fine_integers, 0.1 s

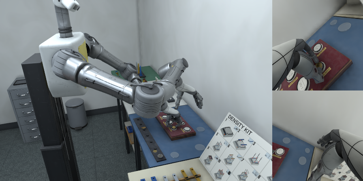R 647 -116 274, 0 0 -100, 100 0 0, 104, tips 9 -10 133, 25 112 135, 7 113 135, -11 113 131. L 610 40 44, 1 -1 -100, -100 6 -1, 7, tips 17 -35 122, 18 -67 124, 7 -48 68, -11 -46 61. Base. Camera 335 -1167 851, 4 91 -40, 100 -7 -6
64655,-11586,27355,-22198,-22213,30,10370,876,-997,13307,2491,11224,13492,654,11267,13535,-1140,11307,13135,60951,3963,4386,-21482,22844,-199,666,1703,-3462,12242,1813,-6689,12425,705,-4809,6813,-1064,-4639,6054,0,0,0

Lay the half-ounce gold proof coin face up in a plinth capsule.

64683,-11628,27331,-22193,-22205,26,10370,877,-993,13308,2491,11221,13493,655,11266,13535,-1140,11305,13136,60923,4037,4183,-21481,22840,-203,0,1801,-4662,11763,1980,-5500,11894,705,-4811,6805,-1062,-4643,6047,-8,0,-1
